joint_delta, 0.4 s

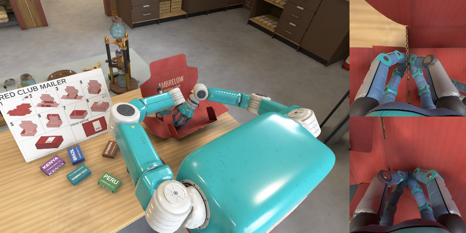R joints 51 36 -48 92 -100 69 6, 482 -70 14, 2 57 -82, -71 -57 -42, 0, tips 0 -7 122, 7 0 120, 0 5 121, -9 0 123. L joints 93 18 -89 80 -120 71 43, 558 -15 69, 54 1 -84, 58 -72 37, 1, tips 0 6 123, 9 0 121, 0 -8 123, -7 0 123. Torso joints 394. Base. Camera -119 420 861, 55 -43 -71, -55 -83 8

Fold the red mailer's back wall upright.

R494495494488498498492500t500502498i499500500m500499500r505500498 L484496482540467506550499t500484490i483501489m499522485r521501485 T499
